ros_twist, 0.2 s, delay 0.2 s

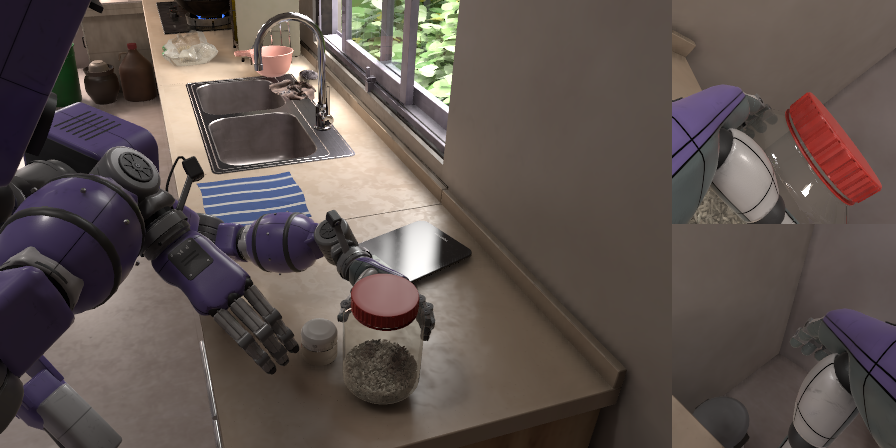R 444 78 267, 27 28 -92, 90 -41 14, 96, tips 15 -23 117, 21 117 118, 4 117 119, -13 118 115. L 512 302 131, 30 -95 -11, -95 -30 0, 96, tips 14 12 122, 20 -116 118, 3 -116 119, -13 -115 117. Camera 782 -361 742, -40 75 -52, 89 47 0

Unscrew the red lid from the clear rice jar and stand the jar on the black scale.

right_twist: {linear: {x: -0.023, y: 0.071, z: -0.020}, angular: {x: -0.28, y: 0.27, z: 0.01}}
right_gripper: {position: 0.096}
right_thumb: {thumb_x: 0.000, thumb_y: 0.000, thumb_z: 0.000}
right_index: {index_x: 0.000, index_y: 0.000, index_z: 0.000}
right_middle: {middle_x: 0.000, middle_y: 0.000, middle_z: 0.000}
right_ring: {ring_x: 0.000, ring_y: 0.000, ring_z: 0.000}
left_twist: {linear: {x: -0.118, y: -0.170, z: -0.001}, angular: {x: 0.00, y: 0.00, z: -0.09}}
left_gripper: {position: 0.096}
left_thumb: {thumb_x: 0.000, thumb_y: 0.000, thumb_z: 0.000}
left_index: {index_x: 0.000, index_y: 0.000, index_z: 0.000}
left_middle: {middle_x: 0.000, middle_y: 0.000, middle_z: 0.000}
left_ring: {ring_x: 0.000, ring_y: 0.000, ring_z: 0.000}
